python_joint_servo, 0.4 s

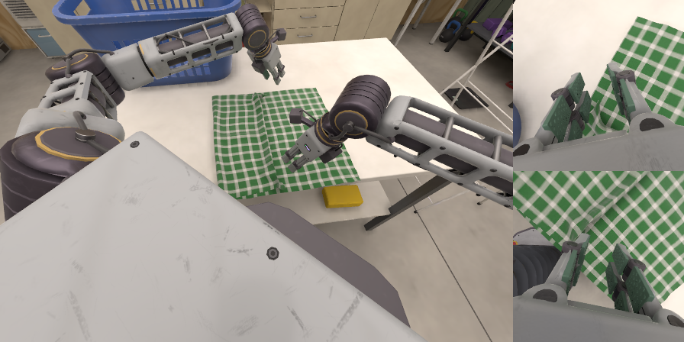R joints 82 17 -87 113 -102 74 20, 395 152 95, 6 34 -94, 97 -24 -3, 37. L joints 50 69 -49 104 59 -67 32, 663 415 96, 56 2 -83, 0 -100 -2, 37. Torso joints 281. Camera 80 45 532, 42 32 -85, 61 -79 0
right.servo_j([1.437, 0.301, -1.513, 1.971, -1.777, 1.290, 0.346])
right.gripper.move(0.037)
left.servo_j([0.873, 1.206, -0.857, 1.817, 1.030, -1.165, 0.561])
left.gripper.move(0.037)
torso.move(0.281)

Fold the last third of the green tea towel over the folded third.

right.servo_j([1.324, 0.588, -1.441, 2.100, -1.849, 1.097, 0.190])
right.gripper.move(0.041)
left.servo_j([1.076, 0.874, -0.909, 1.477, 1.052, -1.459, 0.445])
left.gripper.move(0.040)
torso.move(0.282)
